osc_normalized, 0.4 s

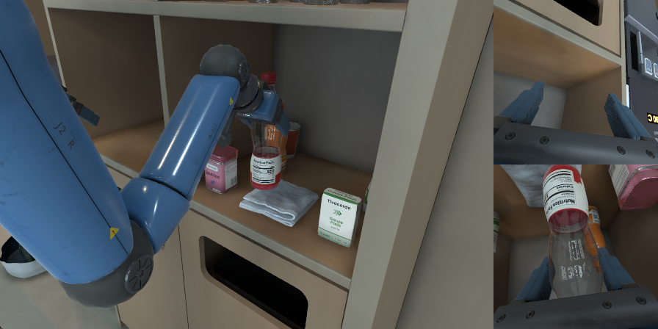R 621 -137 194, 76 7 -65, -9 100 0, 67. L 494 391 137, 71 21 -67, -28 96 0, 94. Camera 28 -485 445, 74 50 -45, 57 -82 1

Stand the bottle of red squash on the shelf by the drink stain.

[-0.463, 0.358, 0.007, -0.005, 0.008, 0.081, -0.24, 0.000, 0.000, 0.000, 0.000, 0.000, 0.000, -1.00]
